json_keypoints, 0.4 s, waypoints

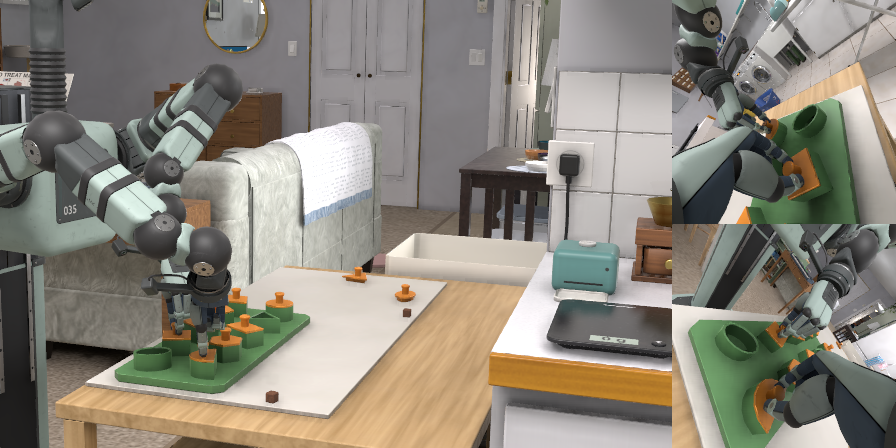R 522 -177 826, -2 2 -100, -51 86 3, 6, tips 13 25 104, 13 50 106, 5 37 56, -8 35 49. L 422 -110 826, 3 -1 -100, -80 60 -3, 6, tips 13 -26 105, 13 -52 105, 6 -38 53, -9 -36 47. Base. Camera 1400 -1431 1305, -45 87 -18, 89 46 2
{"right": {"points": [523.7, -179.3, 946.2, 528.3, -187.7, 825.9, 515.1, -165.5, 826.6], "thumb": [12.7, 25.1, 104.5], "index": [13.2, 50.4, 106.2], "middle": [5.3, 36.7, 55.5], "ring": [-8.1, 34.9, 49.5]}, "left": {"points": [418.6, -108.3, 946.4, 411.5, -102.2, 826.1, 432.4, -118.0, 826.9], "thumb": [12.9, -26.1, 104.6], "index": [13.5, -51.6, 105.3], "middle": [5.9, -38.3, 52.6], "ring": [-8.7, -35.9, 47.1]}, "base": [0.0, 0.0, 0.000]}

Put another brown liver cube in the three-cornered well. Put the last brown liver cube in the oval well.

{"right": {"points": [524.4, -180.3, 962.3, 532.0, -193.0, 841.8, 512.6, -160.4, 843.1], "thumb": [12.6, 17.9, 104.5], "index": [12.2, 59.8, 105.3], "middle": [5.3, 36.7, 59.5], "ring": [-8.1, 33.9, 53.5]}, "left": {"points": [418.6, -107.5, 967.4, 407.8, -98.6, 846.9, 435.9, -119.8, 848.0], "thumb": [12.9, -19.9, 104.6], "index": [12.5, -58.9, 105.3], "middle": [5.8, -36.3, 58.6], "ring": [-8.7, -34.9, 51.1]}, "base": [0.0, -0.3, 0.000]}
